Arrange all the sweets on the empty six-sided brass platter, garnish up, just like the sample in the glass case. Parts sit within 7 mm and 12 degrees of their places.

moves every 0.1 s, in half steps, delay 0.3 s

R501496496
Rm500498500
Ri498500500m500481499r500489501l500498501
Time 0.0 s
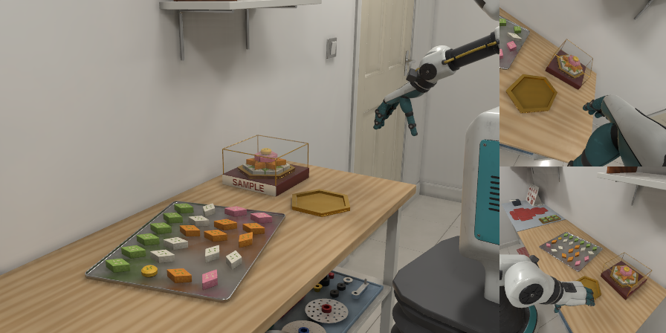C518 R606596621500600500430500571096t515488623i521606624m504606625r487607622l472604602e669521543

Ri496500500m500456485r500458494l502476507
Ri495500500m502445462r502437467l506446496
Rm502460457r503451448l507440468
Ri498500500m502484470l505463455
Rm501496488l501490466
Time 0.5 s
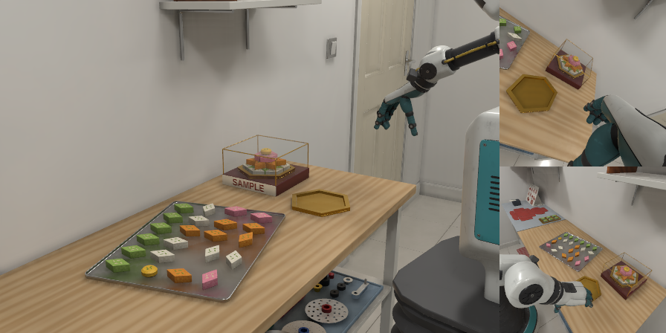C518 R606596621500600500430500571076t515488623i517605624m505552598r489549601l476561605e669521543

Rm500499494l500500486
Rm500500495r500500495l500501494
B502503505
B509512516
B517525531
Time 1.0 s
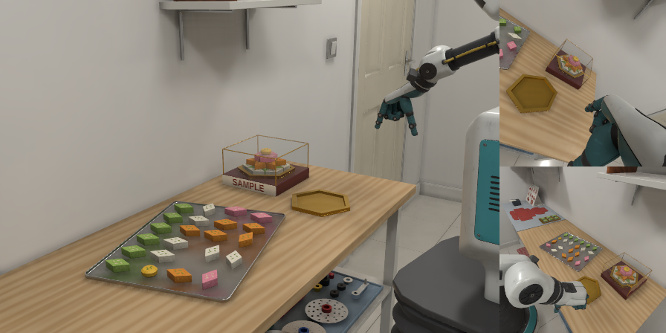C518 R606596621500600500430500571072t515488623i515605624m506543576r490540569l478538562e669521543

B523536545
B528544555
B531549562
B531550563
B529546559
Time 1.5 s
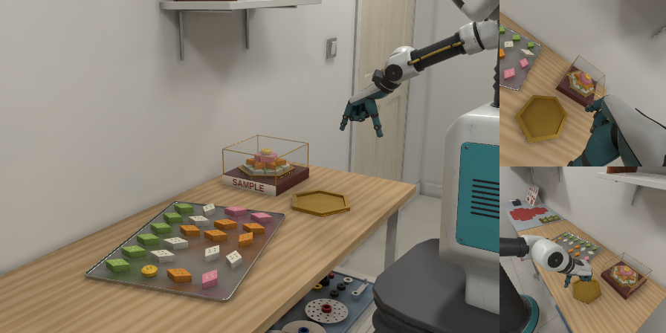C518 R558596613500600500420500559072t515488623i515606624m506544574r490540566l479539560e638520546

B525539550
B520530539
B512518524
hold
hold
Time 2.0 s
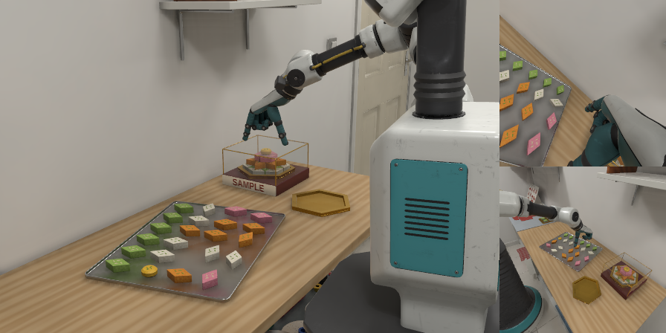C518 R505596595501600500410501544072t515488623i515606624m506544574r490540566l479539560e592521543

hold
hold
hold
R492496491
hold
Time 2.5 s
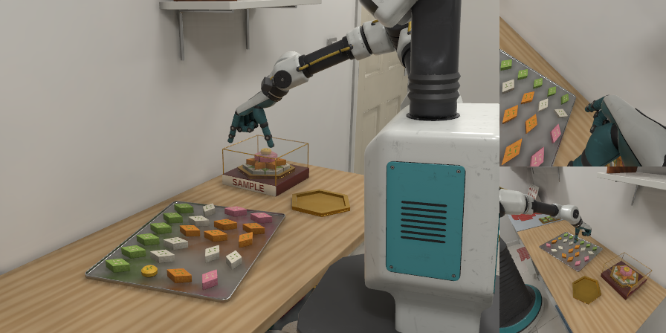C518 R503596594500600499410500543072t515488623i515606624m506544574r490540566l479539560e588521542

hold
hold
hold
hold
R501498493
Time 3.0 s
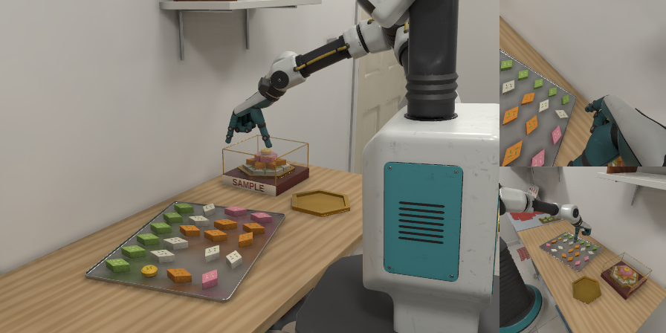C518 R502596593500600500410500543072t515488623i515606624m506544574r490540566l479539560e588521542

R505502491500498500500
R510506488497494500500
R514512480497490500500
R516518472497488500500
R516522462496484502500
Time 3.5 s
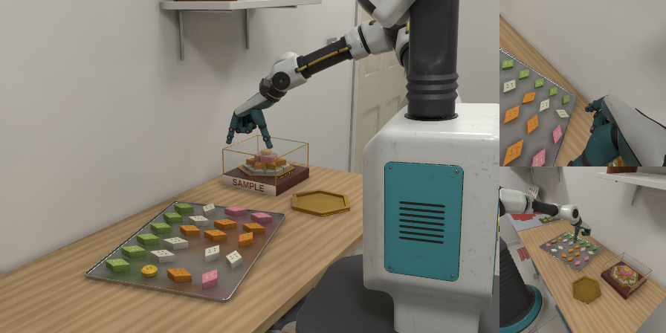C518 R502598592500600499409501541072t515488623i515606624m506544574r490540566l479539560e589522542

R513524453496480505500
R509526445496476505500
R503524437498472506500
R495520431500468510500
R486516423503466513500
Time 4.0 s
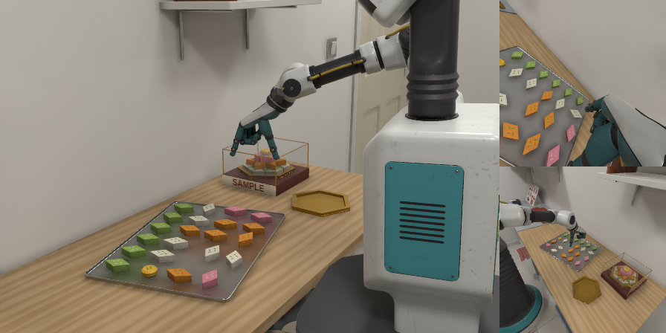C518 R505604582498600495403499526072t515488623i515606624m506544574r490540566l479539560e600534546

R480508421504466514500
R476500420506466515500e512588505
R470492420507466519500e506592502
R467486423509466520500e499592502
R468480426509470520500
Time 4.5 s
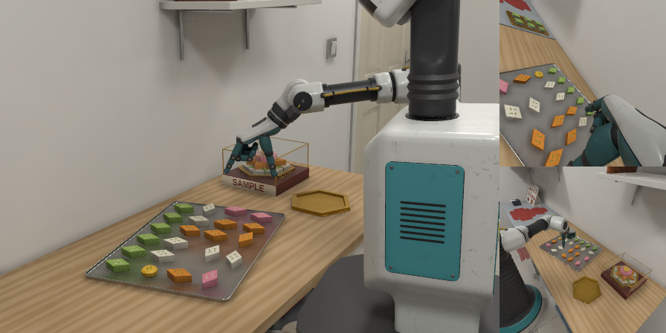C518 R501608563488599496401488495072t515488623i515606624m506544574r490540566l479539560e608557548

R468480432510474519500
R472474443512478517500
R476476451510480516500
R481478463507486514500
R485484472505490509500
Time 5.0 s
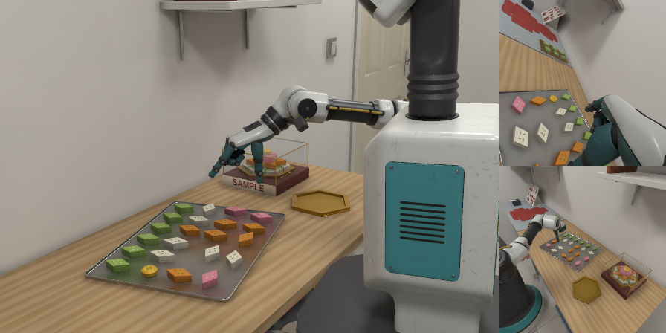C518 R492603544470595501410472466072t515488623i515606624m506544574r490540566l479539560e606578548

R491488482
hold
hold
hold
hold
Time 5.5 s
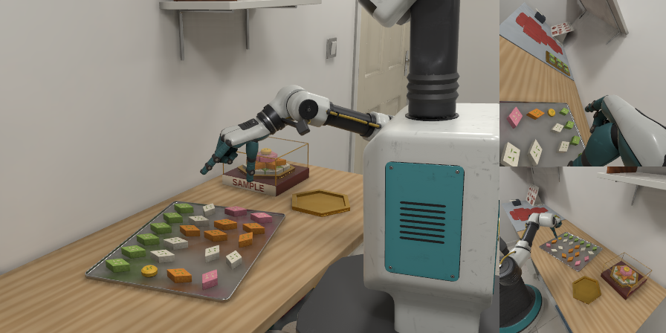C518 R490600540465594502414468460072t515488623i515606624m506544574r490540566l479539560e603585547

R498496496
R495494493
hold
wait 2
R494498498500498500500t500511501i500489501
R488500495
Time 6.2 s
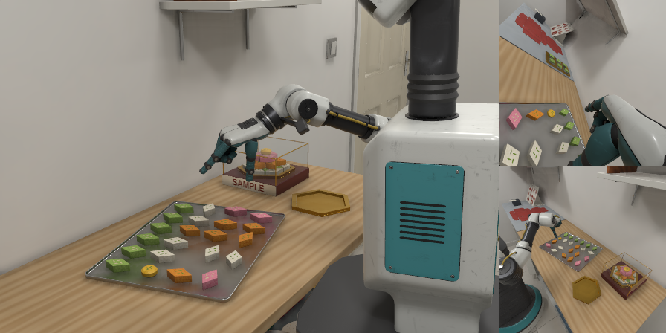C518 R489600539465594502414468460072t515488623i515606624m506544574r490540566l479539560e602587547

R478504492503498500500t500514501i500486501
R469508490505496497500t500512500i500487500
R458514488504496495500t500513500i500487500
R451520488505494494500t500512500i500489500
R440528484506494492500t500504500i500496500
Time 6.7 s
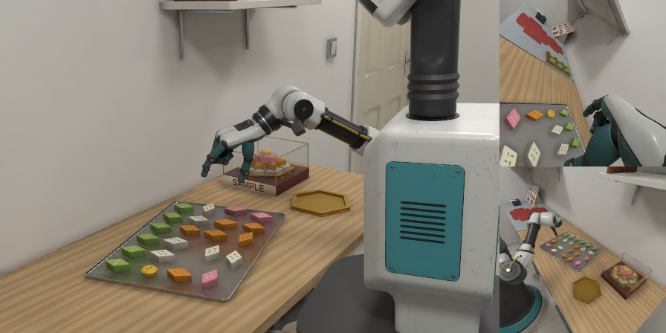C518 R486601539465594503415470457047t515504625i515588625m506544574r490540566l479539560e590603542

R430536481509492492500t501514499i501486499m500500498r500501498l500500498
R421542479509490492500t500502500i500498500m500500501r500501500l501500500
R417546478509490492500t500499500i499500500m500500501
R415550477510490491500t499497500i499505500r500500501l500500501
R417550478512490492500
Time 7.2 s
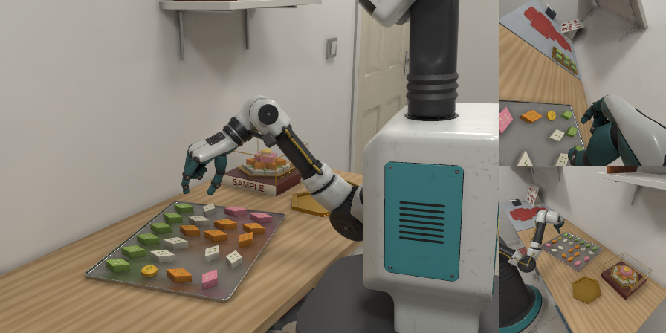C518 R469610535471596505416477450023t516520624i516572625m506544573r490541565l479539559e555622522

R417552478512490492500t500501500i500501500
R417552478512490492500
R417554481512490495500
R419554482512492495500
R426554483511492496500
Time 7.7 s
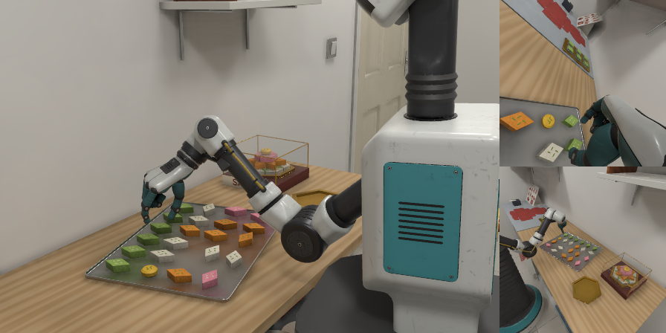C518 R446625529479597511420489440029t515517624i515577625m506544574r490541566l479539560e529620502

R435548485511492496500
R452540489507494498500
R467528493506498499500
R483516499
hold
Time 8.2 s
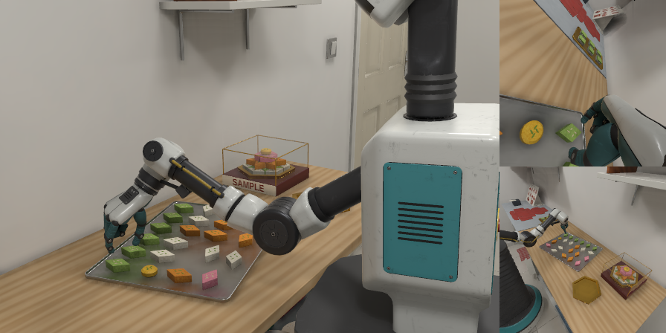C518 R428639525483597517426498433029t515517624i515577625m506544574r490541566l479539560e517611494

R502498501502500501500
R503498500
hold
hold
hold
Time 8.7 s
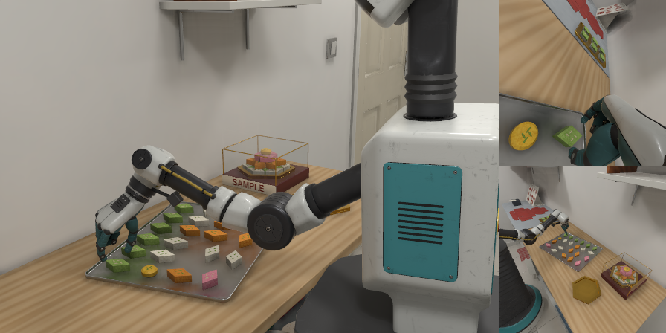C518 R426641525483597519426500433029t515517624i515577625m506544574r490541566l479539560e516609494

hold
R504496498
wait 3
R500510497500502500500
R501524496
R503530497
R503524497t500505500i500496500
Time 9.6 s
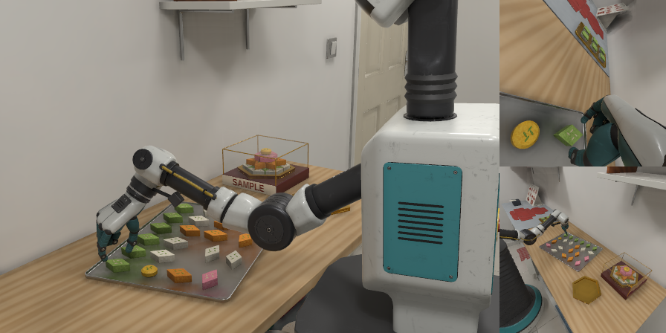C518 R426641525482597519426499433029t515517624i515577625m506544574r490541566l479539560e516610494

R503514497
Rt500505500i500495500
R500498497t500504500i500496500
Rt500504500i500496500
Rt500504500i500496500
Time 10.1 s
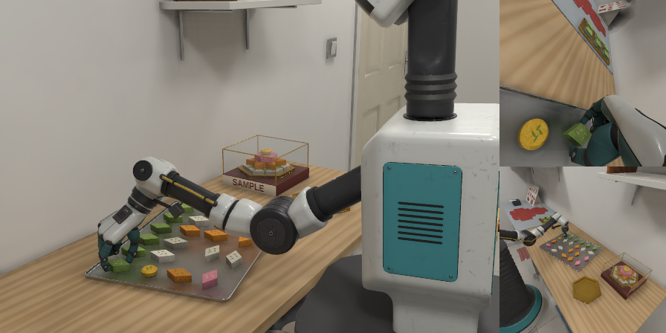C518 R426648525483597519425500434023t515521624i515574625m506544574r490541566l479539560e517611493

Rt500504500i500496500
R501494498t500501500i500499500
R501486498t500505499i500495499m500500498r500500498l500500498
R501478498m500500497r500500497l501500497
R503464497t500507499i501493499m500500497
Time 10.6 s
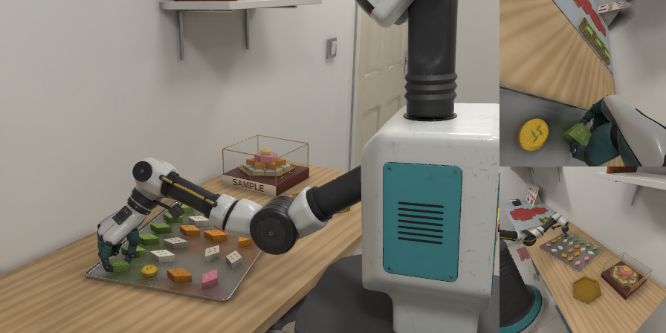C518 R426648525483597519425499434018t515524625i515570626m506544574r490541566l479539560e517611493

R504456498500502500500m500500497r500500497l501501497
R518464510501512498500m500500497r500500497
R538478523501522498500m500500497l500500498
R554490532500532500500m500500497r500501498l500501498
R560490537500536500500
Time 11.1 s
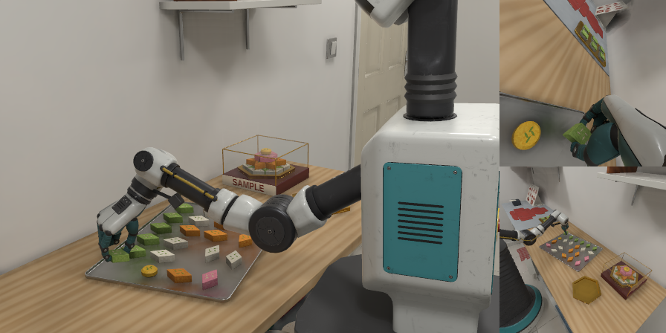C518 R429640527484597520421500438016t515525625i516569626m506544569r490541561l479540555e517611493

R563492540500538500500
R562492541500540500500
R563494540500540500500
R562492541501538498500
R564494542501538498500
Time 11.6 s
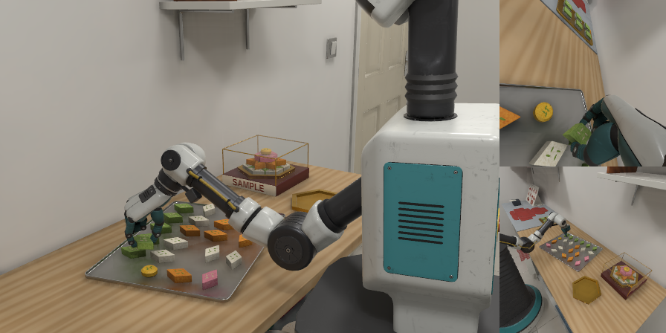C518 R443639537490597524406499465016t515525625i516569626m506544567r491541560l479541554e528622494

R564494542501540498500
R565494541500540500500
R563494540500538500500
R562496541501538498500
R562496541501540498500
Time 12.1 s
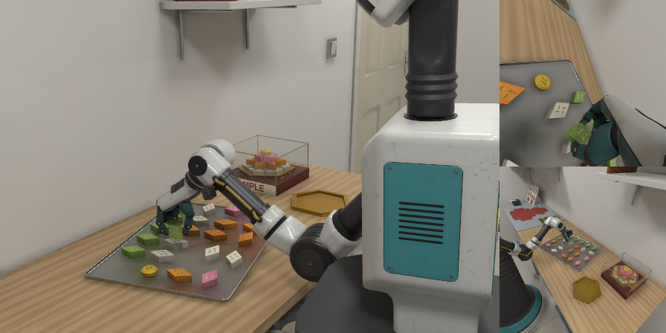C518 R460638549500597525400499501016t515525625i516569626m506544567r491541560l479541554e539629497

R562494541501540498500
R564494542501538498500
R564496542500538500500
R562496541500538500500
R562496541501540498500
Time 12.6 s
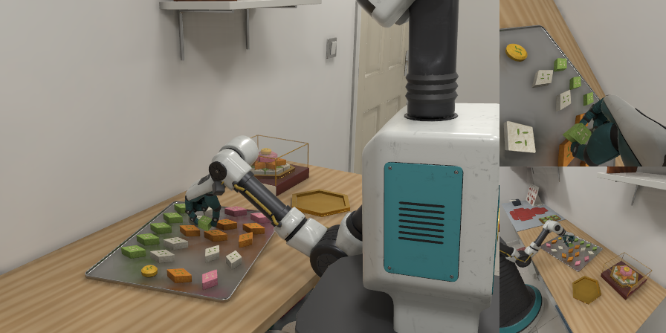C518 R477637561509597524407500536016t515525625i516569626m506544567r491541560l479541554e550632503

R562496541501540498500
R562498541500538500500
R564496542500538500500
R564496542501540498500
R564496542501540498500
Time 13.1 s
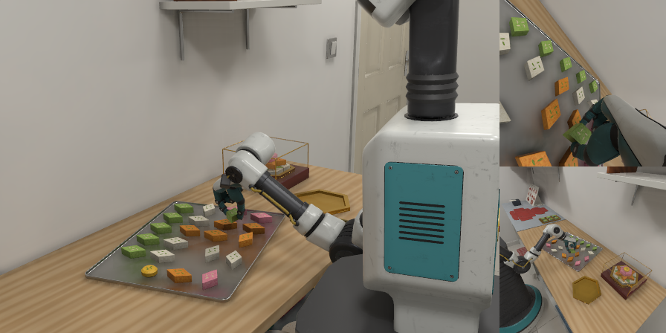C518 R494637572517597519426500567016t515525625i516569626m506544567r491541560l479541554e562632511

R562498541500538500500
R564498542500538500500
R564496542501538498500
R564496542501540498500t501506499i500494499m500500499r499500499
R565498541501540498500
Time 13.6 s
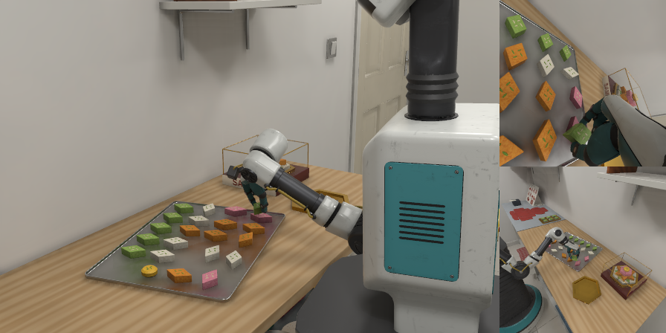C518 R513638585523597511457500590016t515525625i516569626m506544567r491541560l479541554e573628521

R564498542500538500500
R564498542500538500500
R565498544500540500500
R566498542501540498500
R566498542501540498500
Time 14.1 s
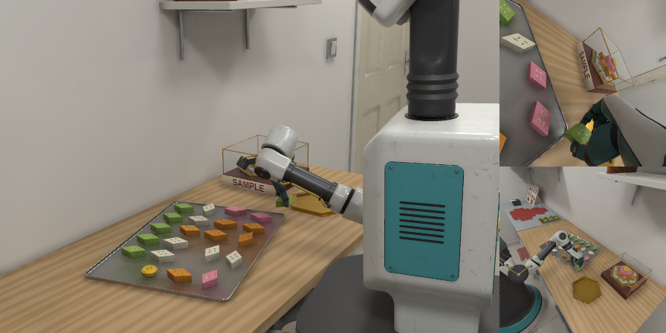C518 R528638596525597503488500599016t516525625i515569626m506544566r490541559l479541554e582621529

R564500542500538500500
R564500542500538500500
R564500542501538498500
R564500542501538498500
R559502539500536500500
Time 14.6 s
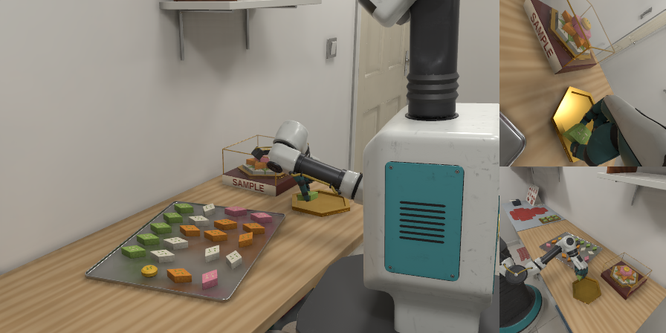C518 R547639609525597492528500596016t516525625i515569626m506544566r490541559l479541554e587613536

R553502533500532500500
R544502526501526498500
R533502520501520498500
R519500508
R506498499
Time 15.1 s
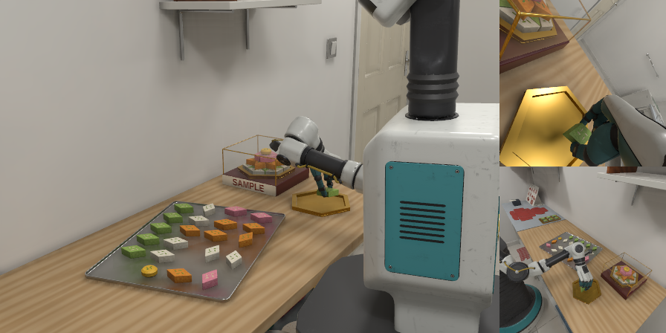C518 R560641618522596486553500585016t516525625i515569626m506544566r490541559l479541554e585608539

hold
hold
hold
hold
R500510497502498501500
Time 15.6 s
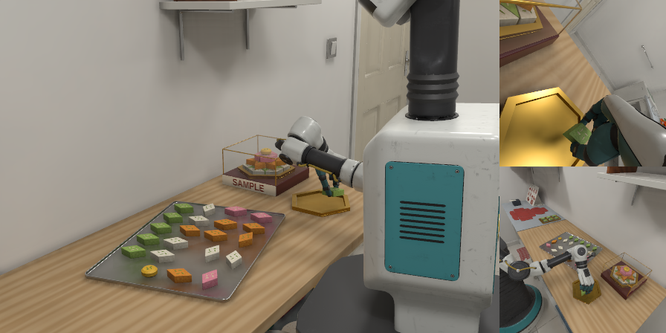C518 R562641619522596485557500582016t516525625i515569626m506544566r490541559l479541554e584608540

R498522499
R498524499503498500500
R500520497
R501514496
R501506496t500504499i501495499
R501498498t500502500i500498500
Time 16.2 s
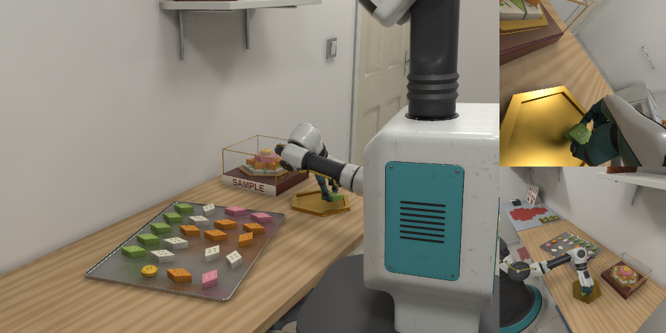C518 R562647620522597487556499583016t516525625i515569626m506544566r490541559l479541554e584610538

R501494498t500499500i500501500
Rt500497500i500503500
Rt500495500i500505500
Rt500495500m500500504r500500502l500499502
Rt500497500i500502500m500500506r500499505l500499504
